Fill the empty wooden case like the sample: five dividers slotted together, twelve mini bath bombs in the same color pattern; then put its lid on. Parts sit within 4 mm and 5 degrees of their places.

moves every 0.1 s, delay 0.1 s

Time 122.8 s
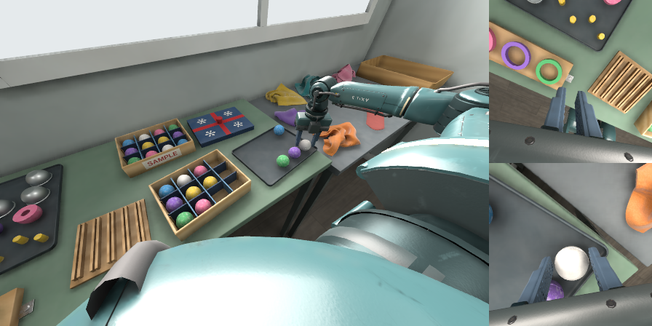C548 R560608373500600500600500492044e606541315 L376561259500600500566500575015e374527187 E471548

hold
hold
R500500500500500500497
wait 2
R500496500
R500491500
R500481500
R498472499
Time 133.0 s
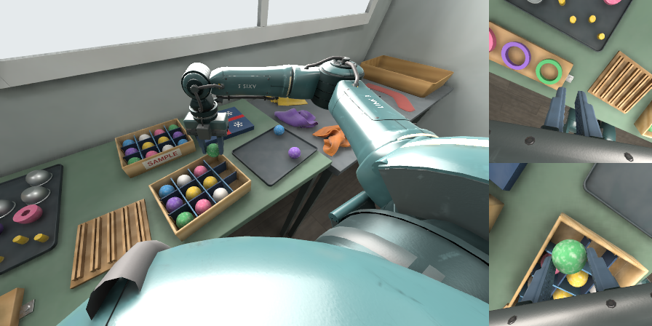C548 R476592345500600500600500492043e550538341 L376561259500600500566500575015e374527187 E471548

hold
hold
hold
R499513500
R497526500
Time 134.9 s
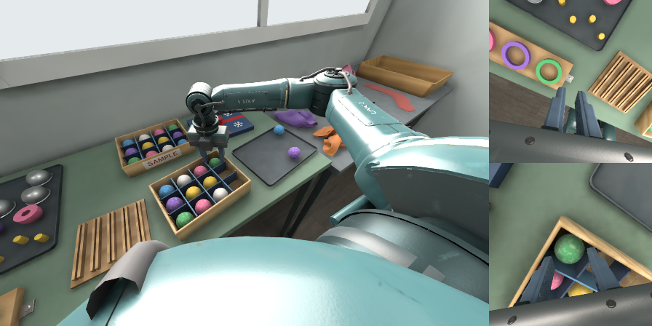C548 R475602345500600500600500492046e550543341 L376562259500600500566500575015e374527187 E471548

hold
hold
hold
R500495501
R500488501
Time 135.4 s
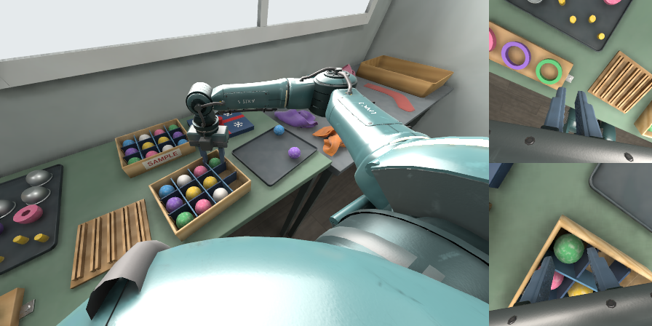C548 R475602345500600500600500492046e550543341 L376562259500600500566500575015e374527187 E471548

R500480500
R504478500500500500505
R524486505
R547496511
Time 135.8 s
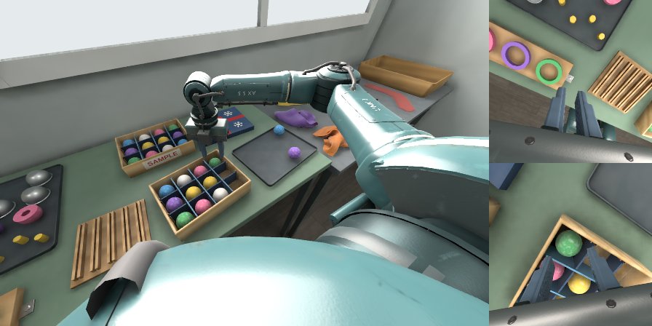C548 R477594345500600500600500492051e554539341 L376562259500600500566500575015e374527187 E471548

R561502515
R563503514
R564503514
R564503514
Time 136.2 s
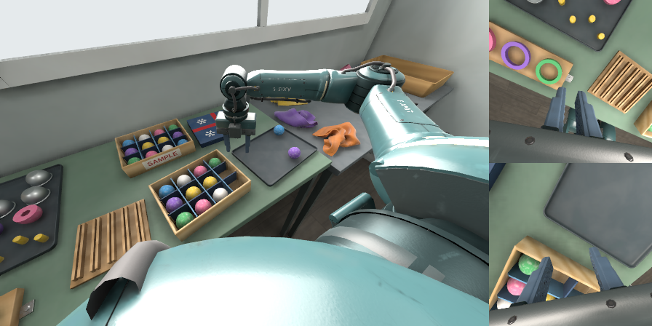C548 R502595351499600500600501492051e578540335 L376562259500600500566500575015e374527187 E471548

R566503514
R565503514
R563503514
R559502513499500499500
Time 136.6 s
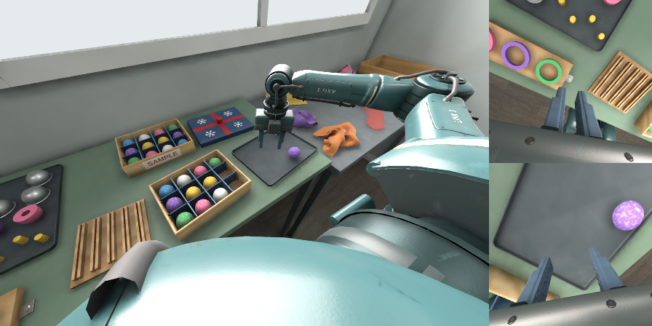C548 R529596357499600501600501492051e599540322 L376562259500600500566500575015e374527187 E471548

R546501510
R532501507
R516501503
hold
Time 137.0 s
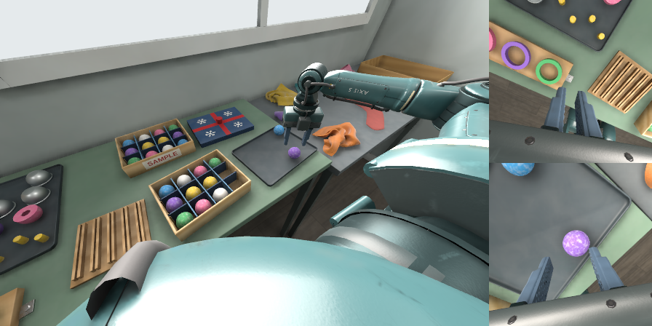C548 R547597361500600500600500492051e606539315 L376562259500600500566500575015e374527187 E471548

hold
hold
R500518498
R500533495
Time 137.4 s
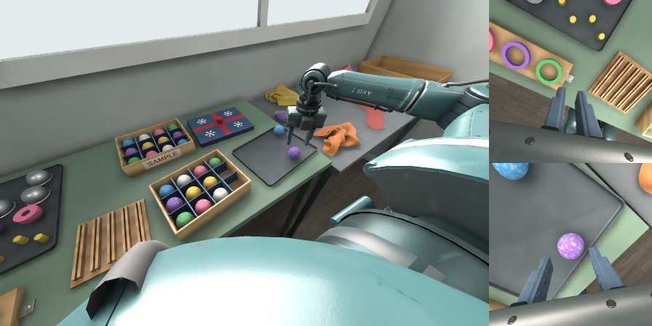C548 R547597361500600500600500492051e606540315 L376562259500600500566500575015e374527187 E471548

R500531495
R500519498
R500509500
hold
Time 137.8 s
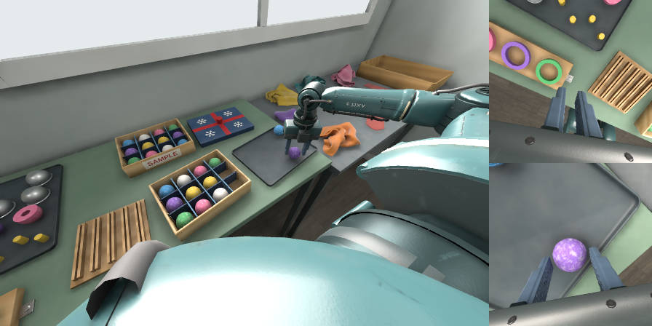C548 R547609359500600500600500492051e606541315 L376562259500600500566500575015e374527187 E471548

hold
R500500500500500500490
hold
hold
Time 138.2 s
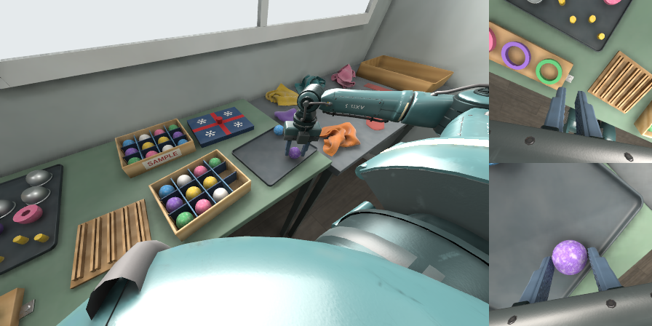C548 R547609359500600500600500492044e606541315 L376562259500600500566500575015e374527187 E471548

hold
hold
R500500500500500500497
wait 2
R500496500
R499490500
R499481500
R498473499
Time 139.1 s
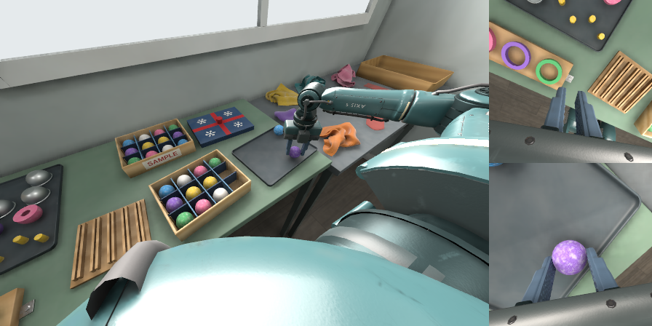C548 R547606359500600500600500492043e606541315 L376562259500600500566500575015e374527187 E471548

R489466496
R476465491e491492510 Le500501500
R459478484
R446492479
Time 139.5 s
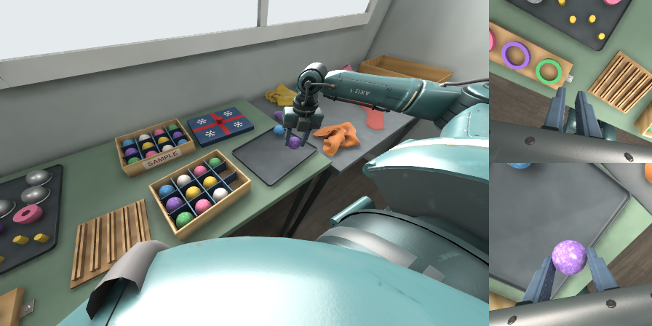C548 R540593357500600500600500492043e602538319 L376561259500600500566500575015e374527187 E471548

R439499476500500500500
R439500475
R438500475e454498529 Le500501500
R438500475e448497527
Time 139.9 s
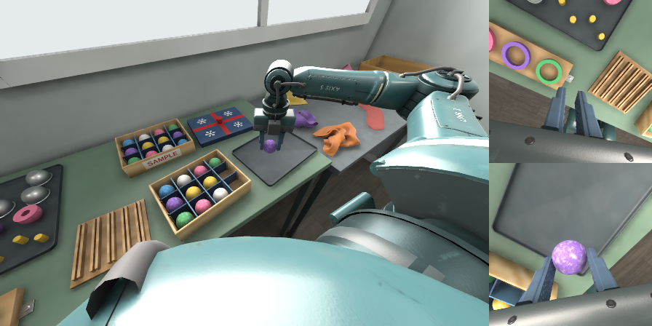C548 R511592345500600500600500492043e585538332 L376561259500600500566500575015e374527187 E471548

R440500476e448497522
R444501477
R457500482
R470500487
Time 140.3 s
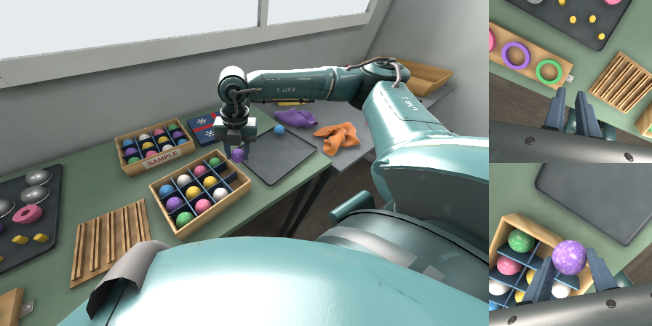C548 R490592336501600500600499492043e563538340 L376561259500600500566500575015e374527187 E471548

R485500494
hold
hold
hold
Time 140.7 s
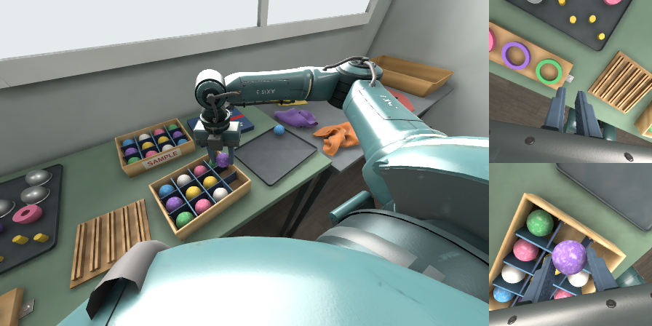C548 R485592334500600500600500492043e559538341 L376561259500600500566500575015e374527187 E471548

hold
R500514500
R500527500
R501527500
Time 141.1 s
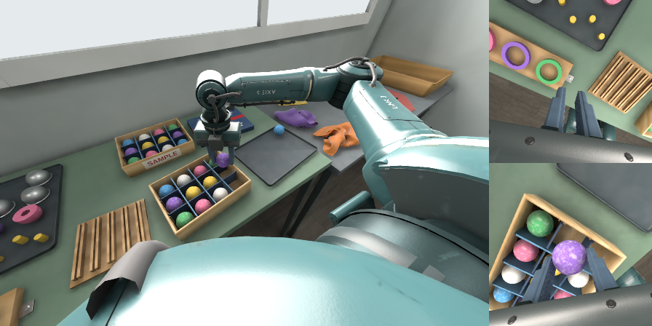C548 R485596334500600500600500492043e559541341 L376561259500600500566500575015e374527187 E471548

R500517500
R500508500
R500503499501500500500
hold
